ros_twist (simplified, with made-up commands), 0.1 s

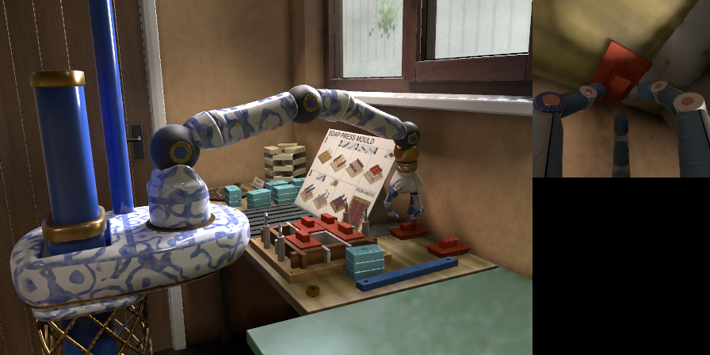R 733 56 47, 14 15 -98, -2 99 15, 43, tips 0 -29 147, 25 14 147, -26 15 147. Base. Camera -98 -1037 468, 33 92 -21, 94 -35 -4

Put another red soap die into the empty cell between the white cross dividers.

twist: {linear: {x: 0.007, y: 0.002, z: -0.063}, angular: {x: 0.00, y: 0.00, z: 0.00}}
gripper: {position: 0.043}
thumb: {thumb_x: 0.000, thumb_y: 0.000, thumb_z: 0.000}
index: {index_x: 0.000, index_y: 0.000, index_z: 0.000}
middle: {middle_x: 0.000, middle_y: 0.000, middle_z: 0.000}
cmd_vel: {linear: {x: 0.000, y: 0.000}, angular: {z: 0.00}}
